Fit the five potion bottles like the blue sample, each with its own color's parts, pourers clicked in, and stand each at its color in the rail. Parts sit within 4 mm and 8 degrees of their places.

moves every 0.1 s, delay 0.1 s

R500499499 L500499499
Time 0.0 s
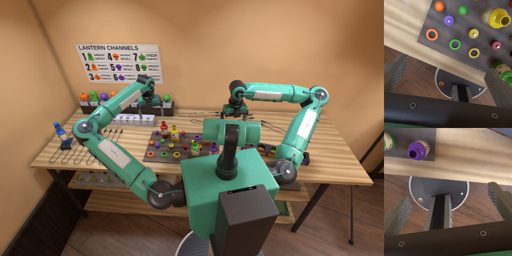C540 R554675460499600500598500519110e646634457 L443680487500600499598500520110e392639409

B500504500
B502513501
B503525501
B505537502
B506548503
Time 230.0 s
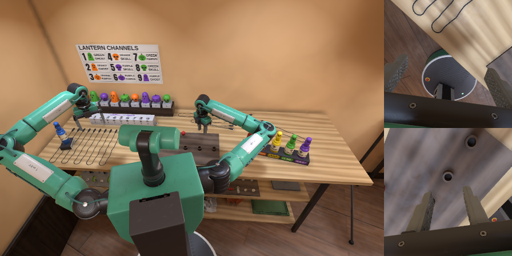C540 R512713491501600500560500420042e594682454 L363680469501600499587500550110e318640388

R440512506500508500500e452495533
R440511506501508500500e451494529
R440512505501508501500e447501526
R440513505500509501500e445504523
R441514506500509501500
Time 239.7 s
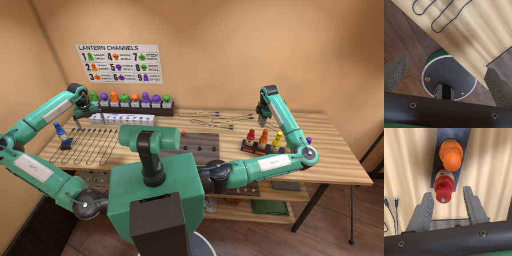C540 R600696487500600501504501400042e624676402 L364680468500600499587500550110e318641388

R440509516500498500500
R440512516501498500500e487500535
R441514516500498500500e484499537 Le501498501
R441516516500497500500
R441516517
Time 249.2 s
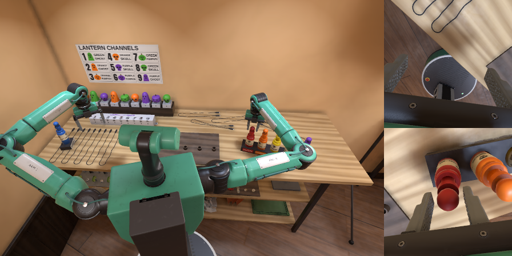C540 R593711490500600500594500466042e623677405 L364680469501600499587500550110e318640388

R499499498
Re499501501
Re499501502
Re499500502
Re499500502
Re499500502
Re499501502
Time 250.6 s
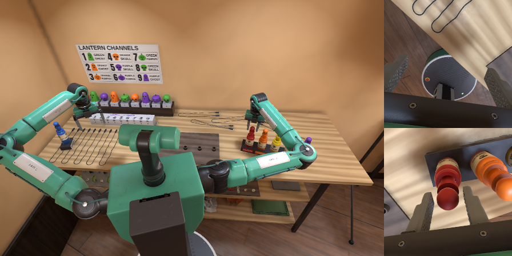C540 R593710490500600500594500466042e623676405 L364680469501600499587500550110e318640388

R499461494
R498458487
R497462475e502495494
R498471468e504485479
R498480469e506470470 Le501502502
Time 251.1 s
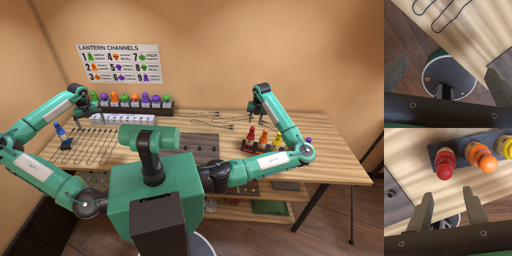C540 R593691485500600500594500466042e623675405 L364680469501600499587500550110e318640388

R498489477e496420453
R497488485499500500500e485391452
R493477491
hold
hold
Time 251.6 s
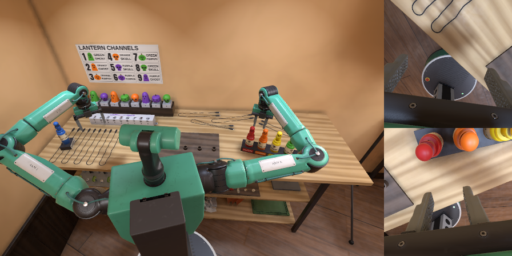C540 R596690474497600499593503463042e625662389 L364680469500600499587500550110e318641388

hold
hold
hold
hold
hold
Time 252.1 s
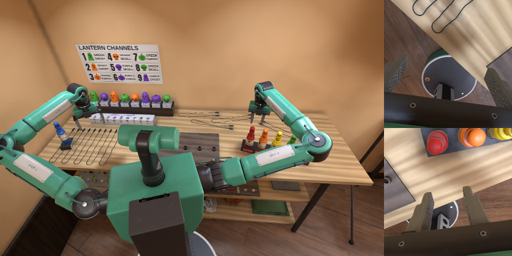C540 R592686476500600500594500466042e620644388 L363680469501600499587500550110e318641388

hold
hold
hold
hold
R500499498
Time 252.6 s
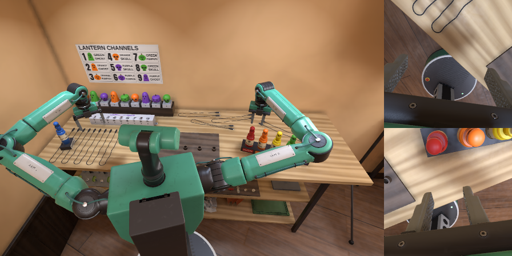C540 R592686475500600500594500466042e620645388 L364680469501600499587500550110e318641388

hold
hold
hold
hold
hold
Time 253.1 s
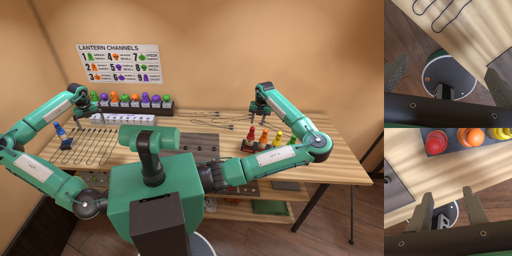C540 R592686475500600500594500466042e620645388 L364680469501600499587500550110e318641388

hold
hold
hold
hold
hold
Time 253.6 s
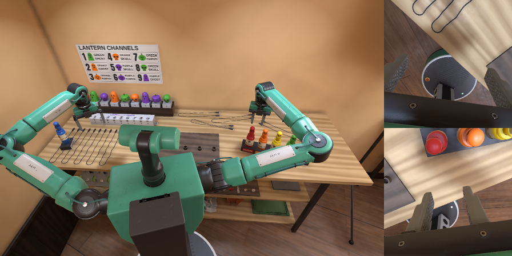C540 R592686475500600500594500466042e620645388 L364680469501600499587500550110e318641388

done
